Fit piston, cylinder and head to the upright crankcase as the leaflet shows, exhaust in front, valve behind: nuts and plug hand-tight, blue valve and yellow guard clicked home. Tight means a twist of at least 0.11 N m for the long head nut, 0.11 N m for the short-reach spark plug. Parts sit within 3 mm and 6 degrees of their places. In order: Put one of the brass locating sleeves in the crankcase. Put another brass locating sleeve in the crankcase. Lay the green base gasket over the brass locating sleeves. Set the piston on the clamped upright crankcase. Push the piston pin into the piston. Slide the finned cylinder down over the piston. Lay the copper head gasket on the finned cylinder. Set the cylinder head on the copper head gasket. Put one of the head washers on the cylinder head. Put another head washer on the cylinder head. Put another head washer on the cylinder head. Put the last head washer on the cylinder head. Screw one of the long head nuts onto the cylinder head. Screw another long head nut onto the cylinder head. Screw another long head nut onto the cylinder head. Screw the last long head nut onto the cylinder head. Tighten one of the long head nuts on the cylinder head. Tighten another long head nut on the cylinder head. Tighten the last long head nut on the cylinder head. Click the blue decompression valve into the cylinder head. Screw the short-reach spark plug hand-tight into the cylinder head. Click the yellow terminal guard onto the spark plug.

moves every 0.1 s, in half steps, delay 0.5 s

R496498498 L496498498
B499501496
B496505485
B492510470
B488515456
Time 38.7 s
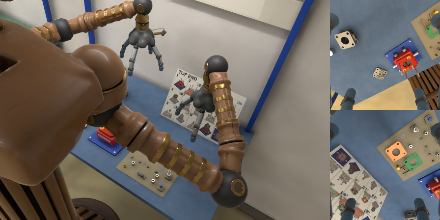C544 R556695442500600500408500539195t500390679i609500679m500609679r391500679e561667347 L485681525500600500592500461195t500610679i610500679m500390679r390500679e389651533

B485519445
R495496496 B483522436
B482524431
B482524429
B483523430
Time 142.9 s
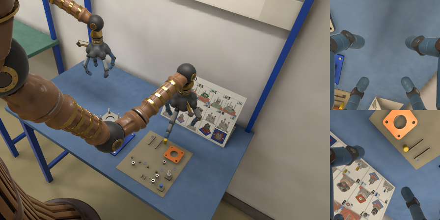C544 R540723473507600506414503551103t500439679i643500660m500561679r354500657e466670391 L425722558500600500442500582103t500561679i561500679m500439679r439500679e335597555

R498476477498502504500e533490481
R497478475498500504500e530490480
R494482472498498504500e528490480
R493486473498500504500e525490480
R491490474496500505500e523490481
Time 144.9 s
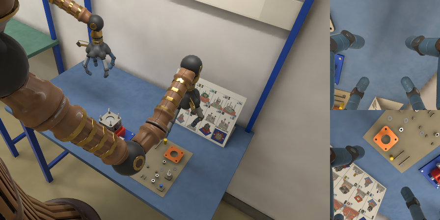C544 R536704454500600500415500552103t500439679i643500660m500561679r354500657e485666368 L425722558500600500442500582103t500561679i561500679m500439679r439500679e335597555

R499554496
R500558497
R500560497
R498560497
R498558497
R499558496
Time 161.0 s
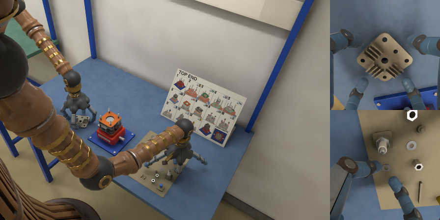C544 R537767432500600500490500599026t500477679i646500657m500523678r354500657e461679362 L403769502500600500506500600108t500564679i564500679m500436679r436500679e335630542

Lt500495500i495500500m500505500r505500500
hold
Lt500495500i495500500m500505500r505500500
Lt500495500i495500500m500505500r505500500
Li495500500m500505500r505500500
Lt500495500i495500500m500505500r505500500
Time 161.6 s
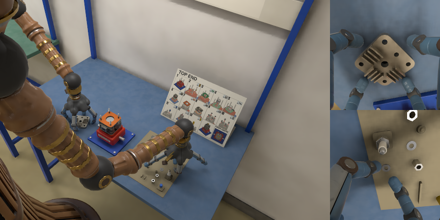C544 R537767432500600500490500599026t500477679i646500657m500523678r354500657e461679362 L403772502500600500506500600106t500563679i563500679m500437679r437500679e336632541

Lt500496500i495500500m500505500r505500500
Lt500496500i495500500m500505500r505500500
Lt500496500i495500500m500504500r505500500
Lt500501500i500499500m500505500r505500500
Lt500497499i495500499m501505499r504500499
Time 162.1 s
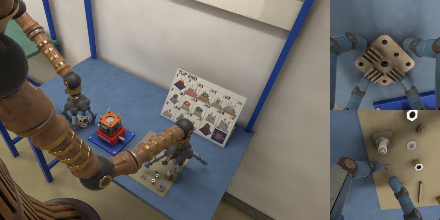C544 R537767432500600500490500599026t500477679i646500657m500523678r354500657e461679362 L403772502500600500506500600091t500555679i555500679m500445679r445500679e336632541

Lt500490497i484500495m501515495r514500495
Lt500482494i474500491m500524491r524499491
Lt500481494i471500490m500526490r526499490
L499494498i472500490
L499478498
L499456498
L500432497r525500491
L500412497e485452523
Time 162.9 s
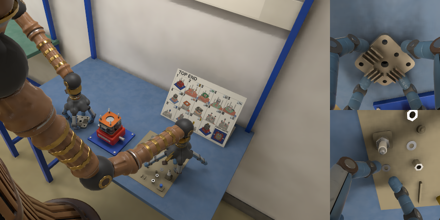C544 R537767432500600500490500599026t500477679i646500657m500523678r354500657e461679362 L403772502500600500506500600080t500551678i551500679m500451678r451501678e336632541

L500402497
L503400493500502500500
L518402487500506500500
L532408479500510503500
L552422472500516503500
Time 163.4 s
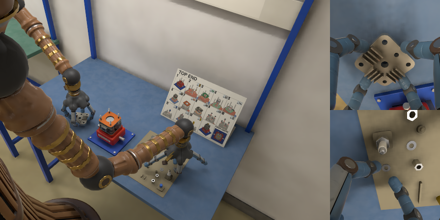C544 R537767432500600500490500599026t500477679i646500657m500523678r354500657e461679362 L403763502500600500506500600080t500550678i551500678m500451678r451500678e334627544

L567438463500520500500
L580452457500522500500
L585462453500524500500
L585468453500526500500
L584470452500526500500
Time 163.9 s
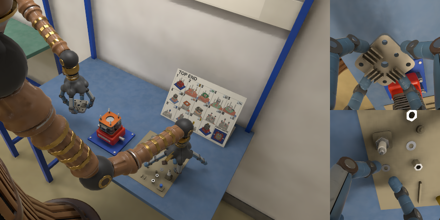C544 R537767432500600500490500599026t500477679i646500657m500523678r354500657e461680362 L407737500500600500510500600080t500550678i551500678m500451678r451500678e334612551

L585470453500526500500
L583472454499524498500
L574482459499522498500
L560498466499518498500
L535518480500510500500
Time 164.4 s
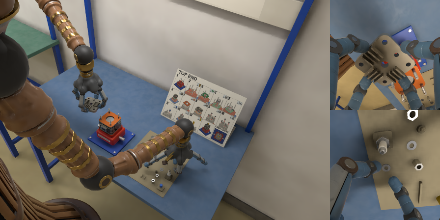C544 R537767432500600500490500599026t500477679i646500657m500523678r354500657e461680362 L426725490500600500529500596080t500550678i551500678m500451678r451500678e360608552

L510528493
L497520500500500497500
hold
hold
hold
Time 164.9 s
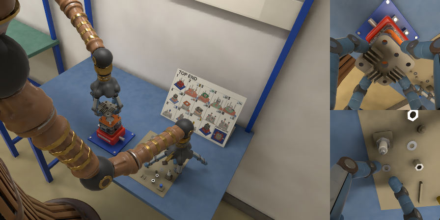C544 R537767432500600500490500599026t500477679i646500657m500523678r354500657e461680362 L448719479500600500550500587080t500550678i551500678m500451678r451500678e384607547

hold
hold
L497498500
L497500500
L497502500
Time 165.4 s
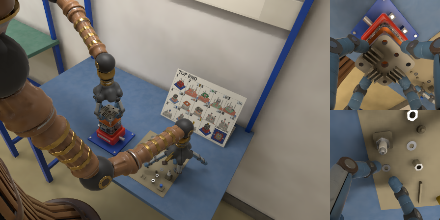C544 R537767432500600500490500599026t500477679i646500657m500523678r354500657e460680362 L451724477500600500552500585080t500550678i551500678m500451678r451500678e386610545

L496506498
L496508498i473502490
L499508498
L499508498
L499508498
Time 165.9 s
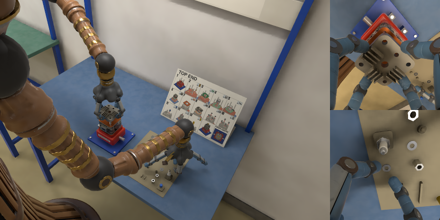C544 R537767432500600500490500599026t500477679i646500657m500523678r354500657e461680362 L451724477500600500552500585080t500550678i551500678m500451678r451500678e386610545

L499506498
L499506498
L497508500
L497508500
L499508498
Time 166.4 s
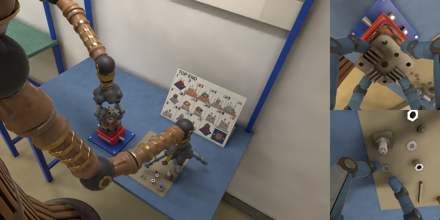C544 R537767432500600500490500599026t500477679i646500657m500523678r354500657e461680362 L451727477500600500552500585080t500550678i551500678m500451678r451500678e386612545

L499508498
L499508498
L498508497
L498506497r525501491
L499504498
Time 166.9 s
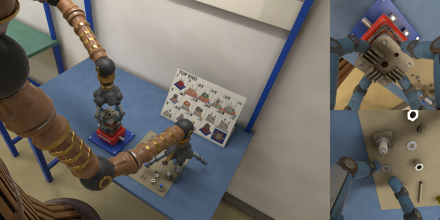C544 R537767432500600500490500599026t500477679i646500657m500523678r354500657e461680362 L451730477500600500552500585080t500550678i551500678m500451678r451500678e386614544

L497502500
hold
L499500498t500486496i479501494m500519494r519501494
Lt500495499i493500499m500507499r507500499
Lt500501500i501500500m500499500r499500500
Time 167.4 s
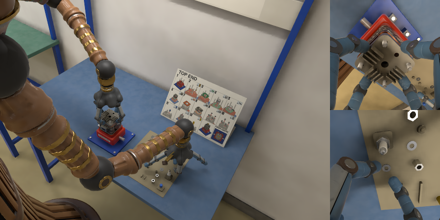C544 R537767432500600500490500599026t500477679i646500657m500523678r354500657e461680362 L451733477500600500552500585080t500550678i551501678m500451678r451500678e386615543

Lt500501500i501500500m500499500r499500500
Lt500502500i501500500m500498500r498500500
Lt500502500i502500500m500498500r498500500
Lt500505500i505500500m500494500r493500500
Lt500507500i508500500m500492500r491500500
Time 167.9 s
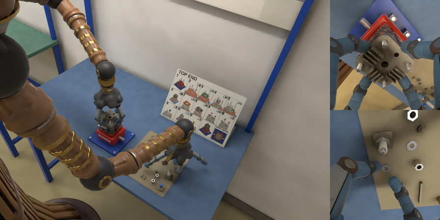C544 R537767432500600500490500599026t500477679i646500657m500523678r354500657e461680362 L451734477500600500552500585081t500551678i551501679m500451678r451500678e386616543

Li506500500m500493500
hold
Lm500498500
hold
hold
hold
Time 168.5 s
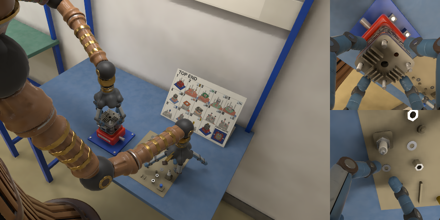C544 R537767432500600500490500599026t500477679i646500657m500523678r354500657e461680362 L451734477500600500552500585097t500559679i559500679m500442679r442500679e386616543

R499476498500506500500 L497470500
R500456500500514500500 L494444502
R498462501500530500500 L482442520500488500500
R498482501500542500500 L467456544501474502500
R497508502500530500500 L451488565500464500500
R498526501500512500500 L443518578500458500500
R497520500 L438532582498454501500
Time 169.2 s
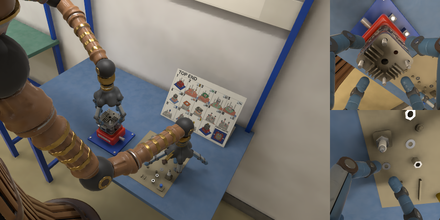C544 R537764432500600500493500600026t500477679i646500657m500523678r354500657e460680362 L451729477500600500552500585101t500560679i561500679m500440679r440500679e385614544

L440532584500454500500
L438532582500454500500
L440532581500454500500
L440532581501454502500
L440532581501454502500e424508491
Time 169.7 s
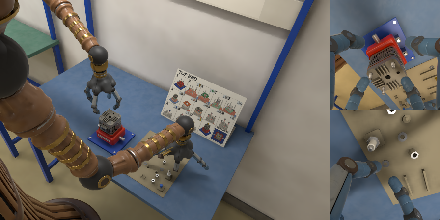C544 R537764433500600500516500599026t500477679i646500657m500523678r354500657e460680363 L441725491500600501529499596101t500560679i561500679m500440679r440500679e368610550

L440530581502454499500e427508489
L441530582502454499500
L442530580500454500500
L444530576501456502500
L458528555503468500500
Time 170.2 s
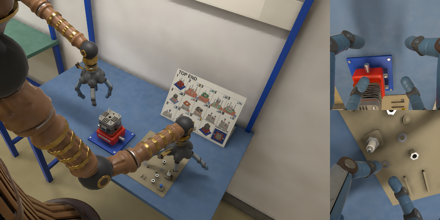C544 R537764433500600500516500599026t500477679i646500657m500523678r354500657e460680363 L423735517500600500480500598101t500560679i561500679m500440679r440500679e341614551

L476524532503480500500
R502500496 L489514513
hold
hold
L500498497500500500500
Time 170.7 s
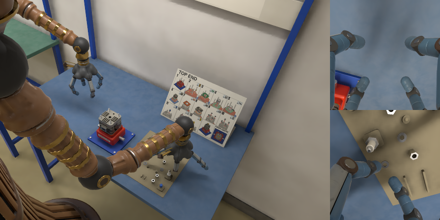C544 R537764433500600500516500599026t500477679i646500657m500523678r354500657e460680363 L408744539500600499441500581101t500560679i561500679m500440679r440500679e321617546

hold
hold
R496512498
R496526498
R498530497
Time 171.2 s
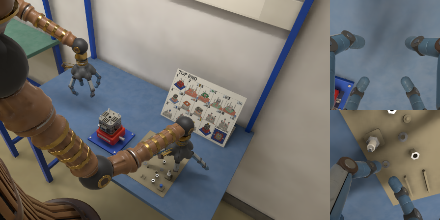C544 R537765433500600500516500599026t500477679i646500657m500523678r354500657e460680363 L406747542500600500437500577101t500560679i561500679m500440679r440500679e318619544

R500524497500500500500
hold
R499502498
hold
hold
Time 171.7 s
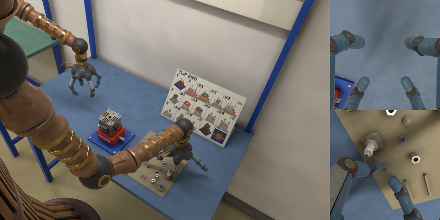C544 R536767433500600500516500599026t500477679i646500657m500523678r354500657e460680363 L406747542500600500437500577101t500560679i561500679m500440679r440500679e318619544

Rt500503500m500498501
Rt500505500m500496501
Rt500505500m500495500
Rt500505500m500494500
Rt500505500m500494500
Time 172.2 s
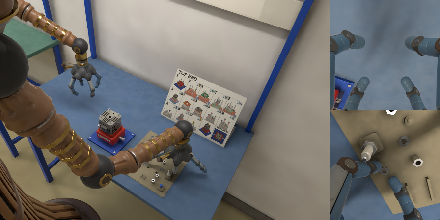C544 R536771433500600500516500599026t500477679i646500657m500523678r354500657e461680364 L406747542500600500437500577101t500560679i561500679m500440679r440500679e318619544

Rt500505500m500494500
Rt500506500m500494500
Rt500506500m500494500
Rt500506499m500494499
Rt500502499m500497498
Rt500505497i497500502m500492496r503500503
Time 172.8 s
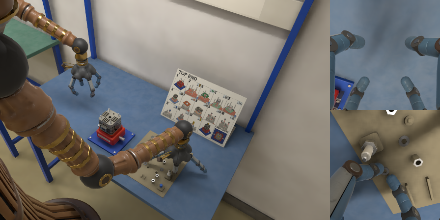C544 R536771433500600500516500599012t500484679i646500657m500516679r354500657e461680364 L406747542500600500437500577101t500560679i561500679m500440679r440500679e318619544

Rt500508495i493500506m500488493r507500506
Rt500509495i492500506m500486492r508500506
Ri492500506r508500506
Ri492500506r508500506
Ri492500505r508500505
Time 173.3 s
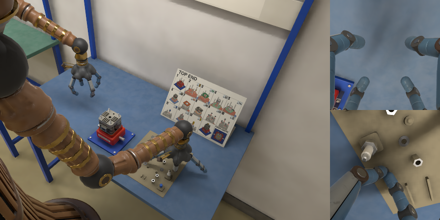C544 R536771433500600500516500599000t500492679i646500657m500509679r354500657e461680364 L406747542500600500437500577101t500560679i561500679m500440679r440500679e318619544

Ri492500505r508500505
R500496497i492500505r508500505
R500478497i492500505r508500505
R499456496i492500505r508500505
R498430497i491500504r509500504
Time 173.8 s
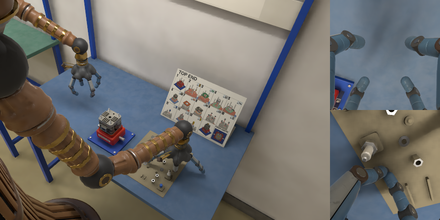C544 R536771433500600500516500599000t500492679i636500665m501509679r364500665e461680364 L406747542500600500437500577101t500560679i561500679m500440679r440500679e318619544

R497410500i492500504r508500504
R490400503
R479402508
R454418519
R431438528
